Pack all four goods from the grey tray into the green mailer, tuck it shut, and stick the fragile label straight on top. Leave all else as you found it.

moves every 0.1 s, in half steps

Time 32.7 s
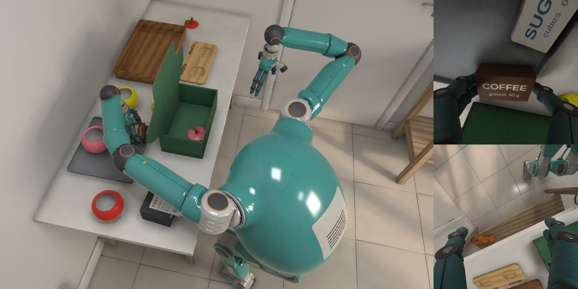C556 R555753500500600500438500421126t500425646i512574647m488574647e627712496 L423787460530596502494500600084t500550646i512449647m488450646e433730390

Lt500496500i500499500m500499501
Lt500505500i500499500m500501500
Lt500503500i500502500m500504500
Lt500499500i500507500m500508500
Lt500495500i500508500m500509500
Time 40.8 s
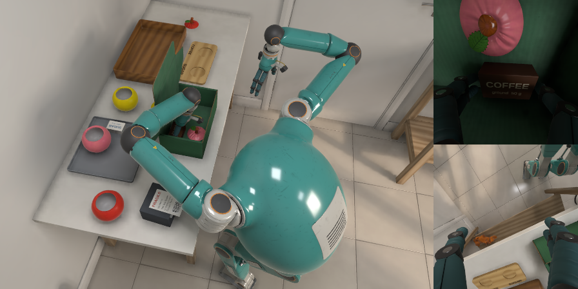C556 R555753500500600500438500422126t500425646i512574647m488574647e627712496 L462787462471596506479500402097t500558646i512444647m488444647e441715397

hold
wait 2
L500466500t500508500i500492500m500492500
L500432500t500516500i500484500m500484500
L498406501t500516500i500484500m500483500
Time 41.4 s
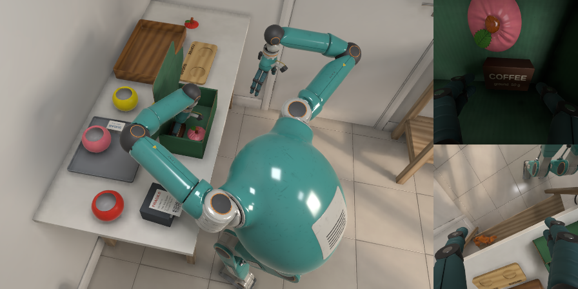C556 R555753500500600500438500421126t500425646i512574647m488574647e627712496 L463780462471596506479500402111t500565646i512436647m488437647e441711396

L499398498502498499500
L501394489504490499500e509440476
L501396478505482496500i500499500
L505402458508476493500
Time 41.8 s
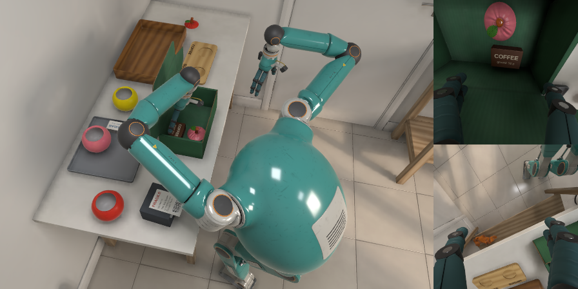C556 R555753500500600500438500422126t500425646i512574647m488574647e627712496 L463757459472596507485503401126t500575646i512426647m488425646e443699391

L507414441510470492500
L510428423510468492500
L514442409509468490500
L514458403509468490500e481470413
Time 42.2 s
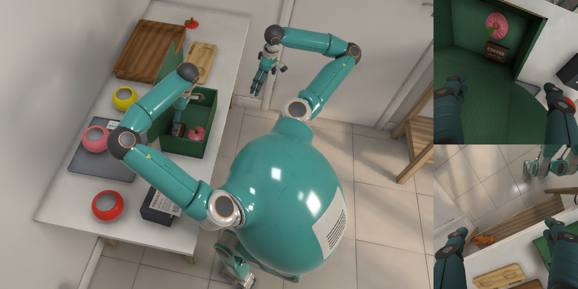C556 R555753500500600500438500422126t500425646i512574647m488574647e627712496 L465741443477597509508512401126t500575646i512426646m488425647e439691376

L514468398509466490500e484474408
L514476396509466489500e484484404
L511482395509468489500e488492401
L502488398507466489500e490500396
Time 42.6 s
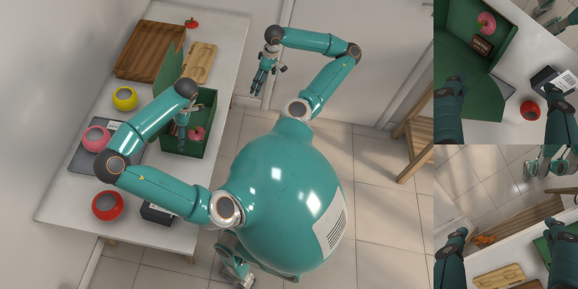C556 R555753500500600500438500422126t500425646i512574647m488574647e627712496 L468735421481597512533518407126t500575646i512426646m488426647e435687355

L493492403507466489500e494508394
L479498412507466489500e496520394
L461504422508464491500e498530395
L442512435508464491500e502540400
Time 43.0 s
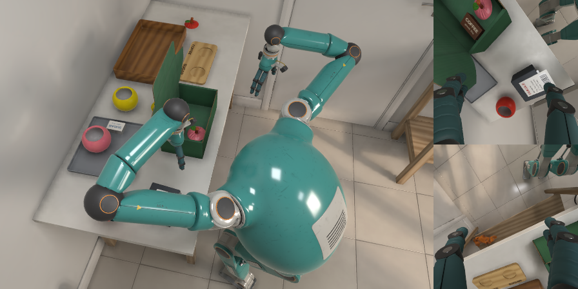C556 R555753500500600500438500422126t500425646i512574647m488574647e627712496 L464735402485598514557520421126t500575646i512426646m488426647e434691332

L426516449505466490500e505542410
L409524469504468492500
L398528486504470494500
L398532503504472494500
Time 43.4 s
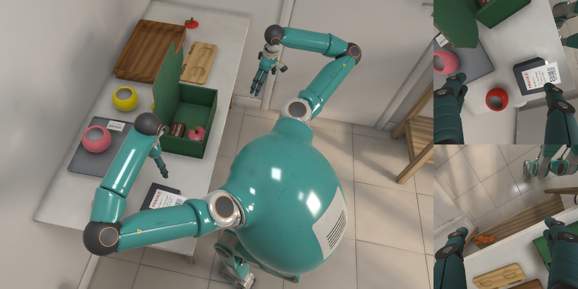C556 R555753500500600500438500422126t500425646i512574647m488574647e627712496 L445740394488598515576519438126t500575646i512426646m488426647e435700316

L400532517507472496500
L403532533507472496500
L405532545507470496500
L412532557509468495500e481502544
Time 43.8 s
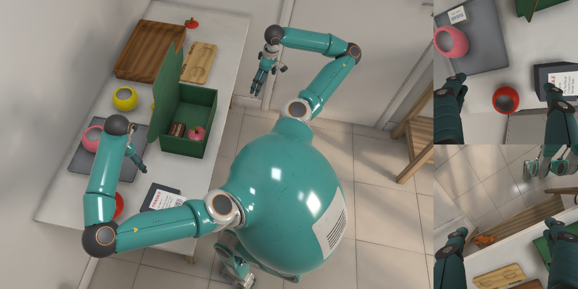C556 R555753500500600500438500422126t500425646i512574647m488574647e627712496 L427746399489598517587517454126t500575646i512426646m488426647e432705318

L416532564511466494500
L420530569510466492500
L426530574510466492500
L429528579510464492500
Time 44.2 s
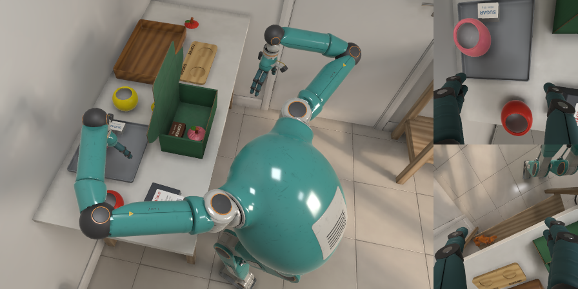C556 R555753500500600500438500422126t500425646i512574647m488574647e627712496 L407753415491597521597513482126t500575646i512426646m488426647e428706331

L433528582510464492500
L434528586510466492500e487514587
L438526586510466492500e492516589
L442524585510468492500e497518592
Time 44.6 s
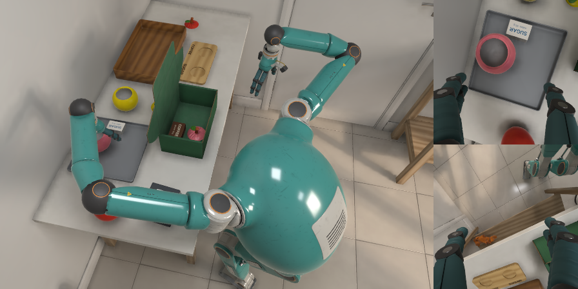C556 R555753500500600500438500422126t500425646i512574647m488574647e627712496 L392759432492597525599506508126t500575646i512426646m488426647e425710349

L449522581510470492500
L462516563508476493500
L477510546505484496500
L487504525504492499500
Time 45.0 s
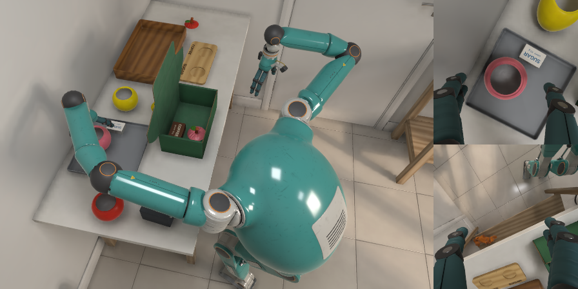C556 R555753500500600500438500421126t500425646i512574647m488574647e627711496 L383763445493596528597500526126t500575646i512426646m488426647e426714365

hold
L501500502
hold
hold
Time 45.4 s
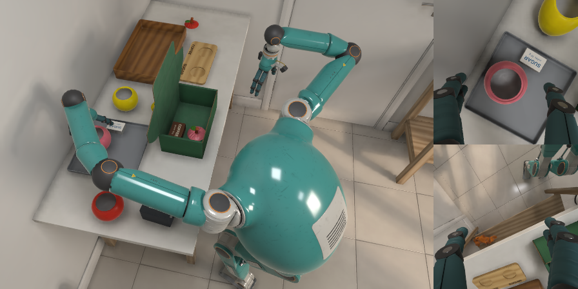C556 R555753500500600500438500421126t500425646i512574647m488574647e627711496 L383763446492595529596500527126t500575646i512426646m488426647e426715367

hold
L504530499
L505562496
L504580494
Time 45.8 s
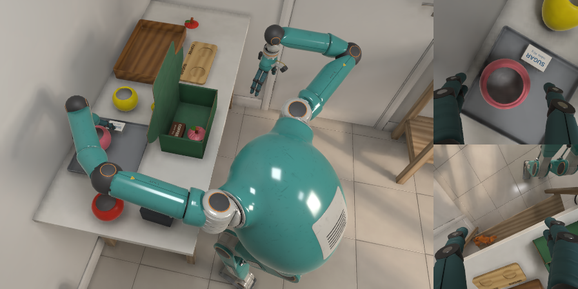C556 R555753500500600500438500422126t500425646i512574647m488574647e627711496 L383772446492595529596500527126t500575646i512426646m488426647e425717365

L501576497
L502560499
L503538501
L501518502
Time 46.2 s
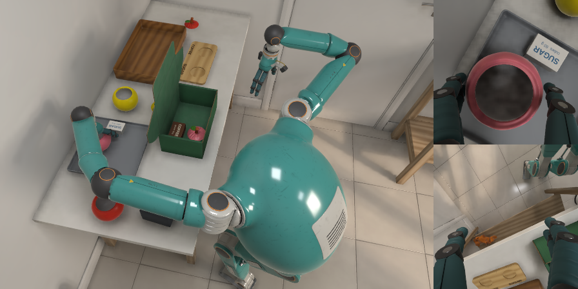C556 R555753500500600500438500422126t500425646i512574647m488574647e627711496 L383783446492595529596500527126t500575646i512426646m488426647e424723364

hold
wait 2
Lt500492500i500509500m500509500
Lt500488500i500512500m500512500
Li500512500m500511500
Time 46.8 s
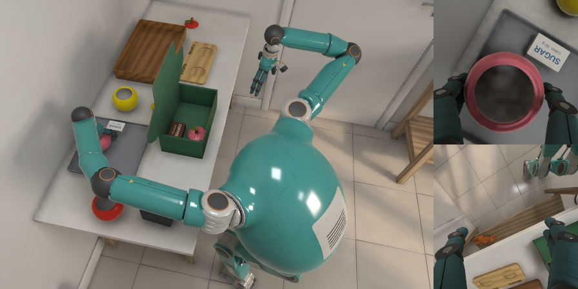C556 R555753500500600500438500422126t500425646i512574647m488574647e627711496 L383783446492595529596500527117t500568646i512434647m488433647e424723364

Lt500491499i500510499m500511499
Lt500493500i500499500m500504500
Lt500498500i500501500m500500501
L502498499t500498502i500505501m500503501
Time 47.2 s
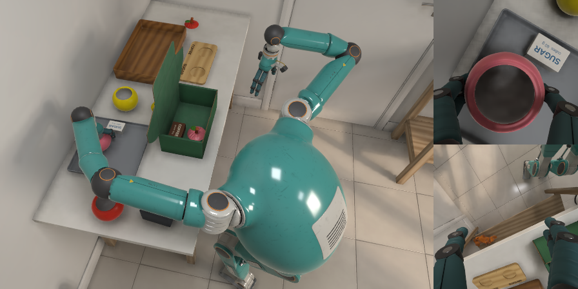C556 R555753500500600500438500422126t500425646i512574647m488574647e627711496 L383783446492595529596500527107t500562646i512437646m488438647e424723364

Lt500494503i500511502m500510502
L499486498t500491503i500511502m500512502
L501460497t500487502i500513501m500513501
L513434481t500486501i500511501m500511501
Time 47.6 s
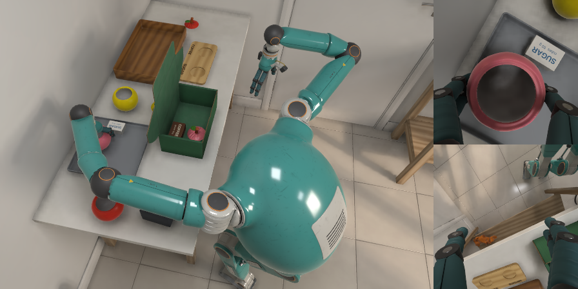C556 R555753500501600500438500422126t500425646i512574647m488574647e627711496 L384778445492595529596500527105t500563647i512441647m488441647e424722364

L535420452e500446437
L550426428
L557436419499500498500
L559446419499502498500
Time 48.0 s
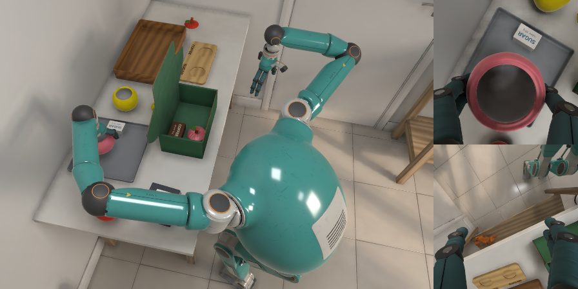C556 R555753500500600500438500421126t500425646i512574647m488574647e627712496 L394764430492596528596500527105t500563646i512441647m488441647e424712347

L559448417
L562450416497502499500
L568452420497504497500
L574454426497508497500e529480423
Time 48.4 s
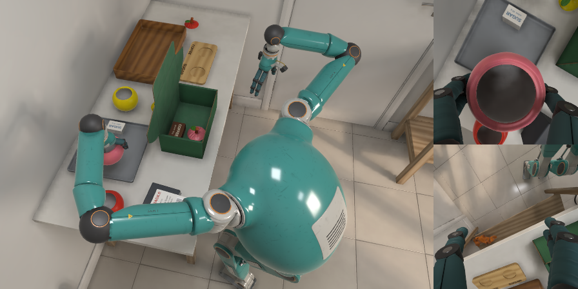C556 R555753500500600500438500422126t500425646i512574647m488574647e627712496 L406756415493596528597500525105t500563646i512441647m488441647e428708327

L579454433499512496500
L588454443497516497500
L596458453496520495500
L600462466496524495500
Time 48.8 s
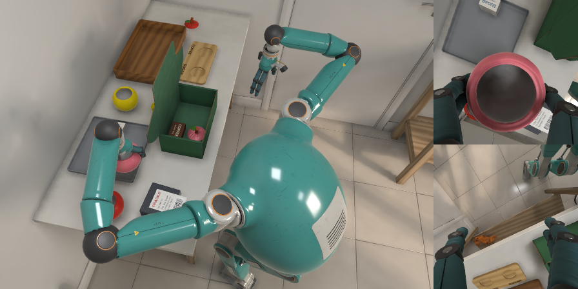C556 R555753500500600500438500422126t500425646i512574647m488574647e627712496 L428746401498596527599498512105t500562646i512441647m488441647e434705314

L604464477496528495500
L607466491496530495500
L610472501498534494500e501478516
L607476517498532494500e494474534
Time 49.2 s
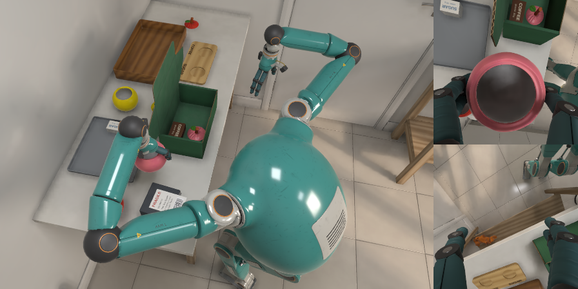C556 R555753500500600500438500422126t500425646i512574647m488574647e627712496 L451740399507597525599496489105t500562646i512441647m488441647e435703314

L603482535498528494500e488468559
L593490557500520494500e485466581
L579496579e486466602
L563502593500498500500e489468618
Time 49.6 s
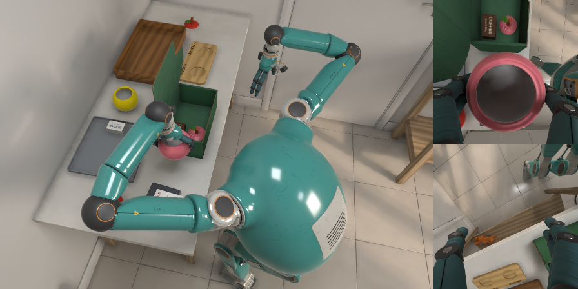C556 R555753500501600500438500421126t500425646i512574647m488574647e627712496 L470739413511597523597494478105t500562646i512441647m488441647e432696330

L551506601501492502500e498470619
L540510605501488502500e507474616
L529514606503484501500e516480611
L522514609503480501500e523484606
